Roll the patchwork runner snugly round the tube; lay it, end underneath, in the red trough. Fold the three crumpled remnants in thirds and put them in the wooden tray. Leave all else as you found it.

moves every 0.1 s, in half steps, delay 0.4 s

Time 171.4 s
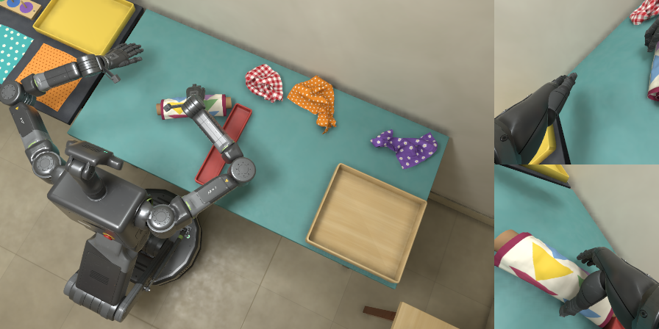C573 R443892436500600500490500600096t515488623i521606624m504606625r487607622l472604602e494852349 L375872466504600507443508418029t556396574i527357597m504347602r482355598l460378585e284843421

R501510498
R501506498
R501504498
hold
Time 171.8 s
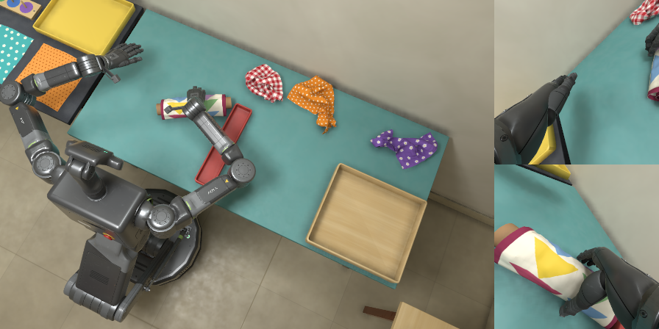C573 R443896436500600500490500600096t515488623i521606624m504606625r487607622l472604602e494854349 L375872466504600507443508418029t556396574i527357597m504347602r482355598l460378585e284843421

hold
hold
hold
hold
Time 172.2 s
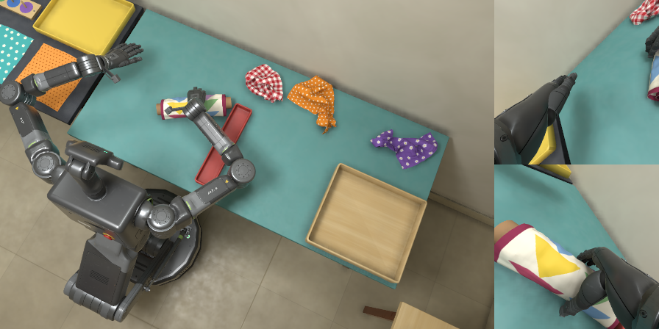C573 R443898436500600500490500600096t515488623i521606624m504606625r487607622l472604602e493855349 L375872466504600507443508418029t556396574i527357597m504347602r482355598l460378585e284843421

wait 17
Rt500507501i500494501m500497500r501498500l500498501
Rt500513501i500488501m500492500r501493500l500494503
Rt500516501i500485501m500488500r500489500l500492504
Rt500514500i500487500m500488500r500489499
Rt500514500i500487500m500488500r500489500l501495502
Rt500514500i500488500m500488500r500489500l501492503
Rt500514500i500487500m500488500r500488500l500488502
Rt500511500i500488500m500488500r500488500l500485502
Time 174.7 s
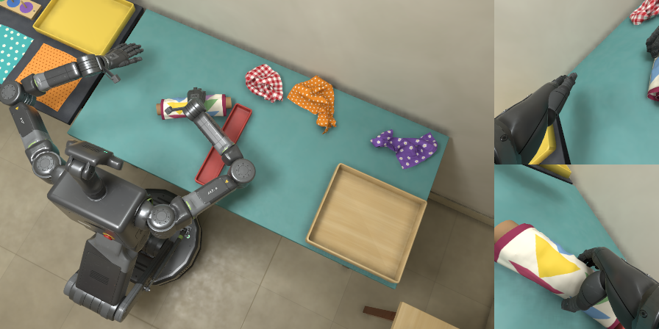C573 R443898436500600500490500600080t515501624i521594625m504598625r488599622l472599605e493855349 L375872466504600507443508418029t556396574i527357597m504347602r482355598l460378585e284843421

Rt500498500i500499500m500488500r500488500l500487500
Rt501501500i500498500m500499500r500494500l500494500
Rt501511498i500496499m500499499r500496500l500498500
Rt501519498i500492499m500499499
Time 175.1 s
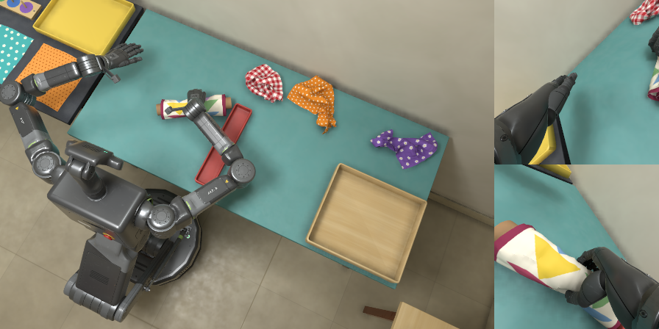C573 R443898436500600500490500600051t515515624i521580625m504583625r488584622l473588609e493855349 L375872466504600507443508418029t556396574i527357597m504347602r482355598l460378585e284843421

Rt501521497i499491499m500497499l500499500
Rm500496499r500496499
Rl500499500
Ri500489498l500499500
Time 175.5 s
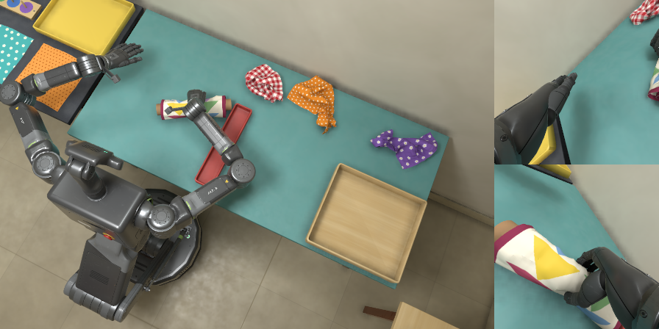C573 R443898436500600500490500600050t516513625i521578626m504578625r487577622l472576609e493855349 L375872466504600507443508418029t556396574i527357597m504347602r482355598l460378585e284843421

Rr500497499
Rt499502500i500499500m500496500r500499500l500497500
Rm500495500
Rt499502500
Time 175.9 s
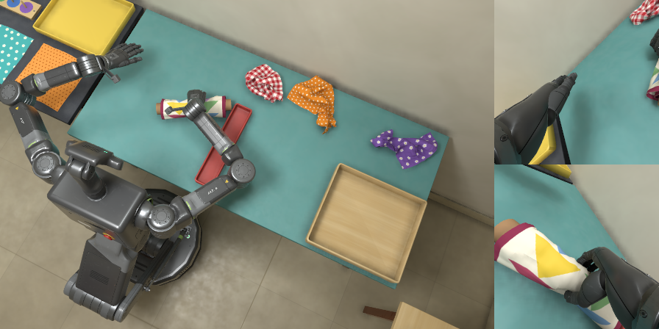C573 R443898436500600500490500600049t516514625i521578626m504578625r487577622l472576609e493855349 L375872466504600507443508418029t556396574i527357597m504347602r482355598l460378585e284843421

Rt499502500m501495500
Rm501494500
Rt499501500l500496500
Rt499503500i500499500m500498499l500499500
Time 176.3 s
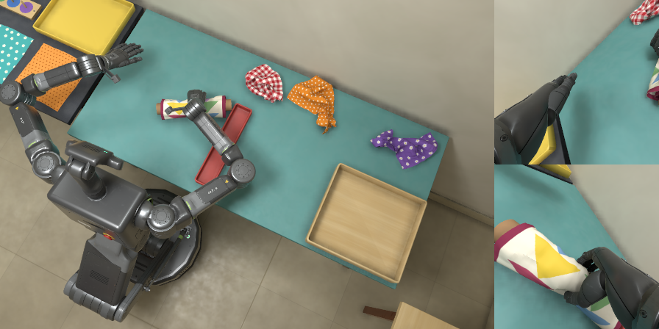C573 R443898436500600500490500600050t516512625i521578626m503577626r487577622l472573609e493855349 L375872466504600507443508418029t556396574i527357597m504347602r482355598l460378585e284843421

Rt500510499i500496500m500497499r500498500
Rt500517498i500492499m500495498
Rt500521497i500491498m500493498r500497499
Rt500521497i500490498l500499500
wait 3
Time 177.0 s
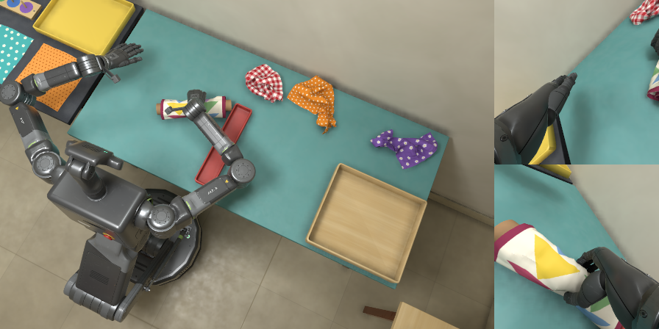C573 R443898436500600500490500600049t516512625i521576626m504576626r487576622l472572609e493855349 L375872466504600507443508418029t556396574i527357597m504347602r482355598l460378585e284843421

hold
hold
hold
R499494497
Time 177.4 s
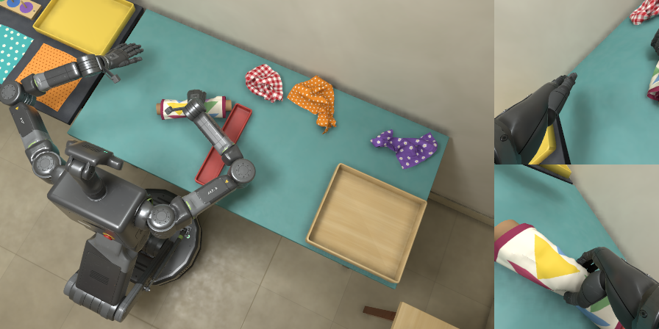C573 R443898436500600500490500600049t516512625i521576625m504576626r487575621l472572609e493855349 L375872466504600507443508418029t556396574i527357597m504347602r482355598l460378585e284843421

R496490498
R494484499e500488504
R494480499
R494478499
R494478499
R493478501
R493478501
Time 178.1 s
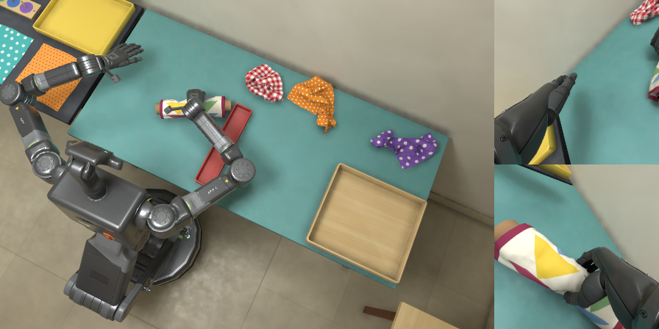C573 R443896436500600500490500600049t516512625i521576625m504576626r487575621l472572609e493855349 L375872466504600507443508418029t556396574i527357597m504347602r482355598l460378585e284843421

R495478502
R495478502
R496478503
R496478500
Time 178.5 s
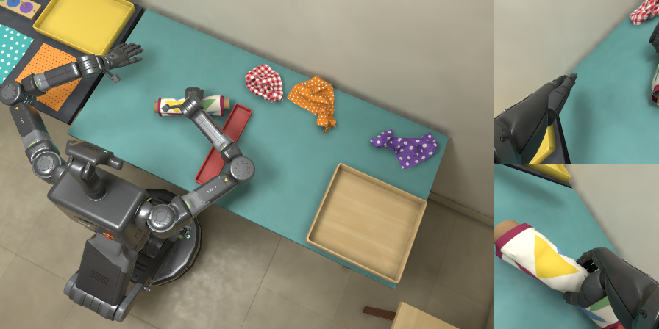C573 R441893436500600500490500600049t516512625i521576625m504576626r487575621l472572609e493852350 L375872466504600507443508418029t556396574i527357597m504347602r482355598l460378585e284843421

R496478500
R496478500
R496480503
R497482501
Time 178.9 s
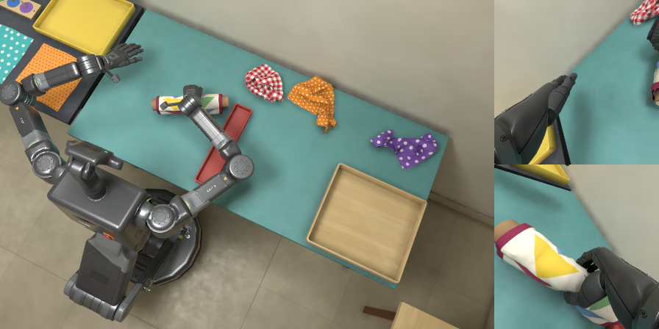C573 R440889437500600500490500600049t516512625i521576625m504576626r487575621l472572609e492851352 L375872466504600507443508418029t556396574i527357597m504347602r482355598l460378585e284843421

R497486501
R498490499
hold
hold
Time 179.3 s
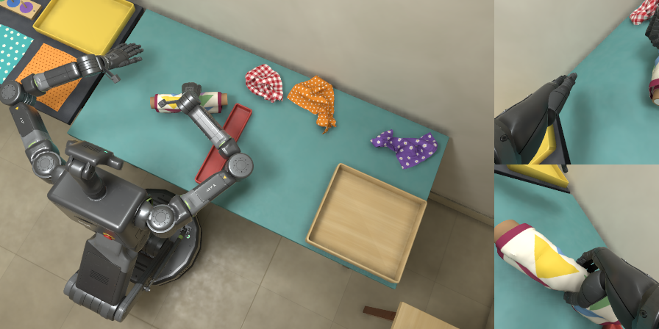C573 R439885438500600500490500600049t516512625i521576625m504576626r487575621l472572609e492849353 L375872466504600507443508418029t556396574i527357597m504347602r482355598l460378585e284843421

hold
hold
R501496498
hold
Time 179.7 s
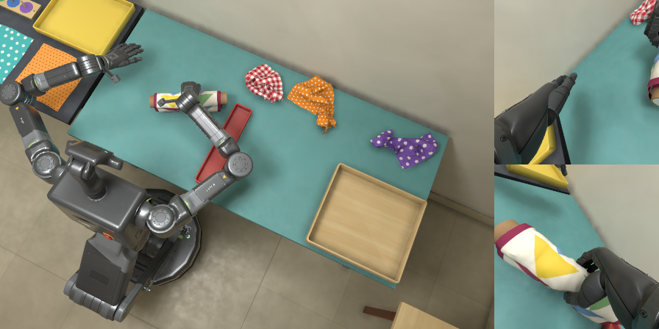C573 R439884438500600500490500600049t516512625i521576625m504576626r487575621l472572609e491848353 L375872466504600507443508418029t556396574i527357597m504347602r482355598l460378585e284843421

hold
hold
R500496504500502500500
R500494513500506500500
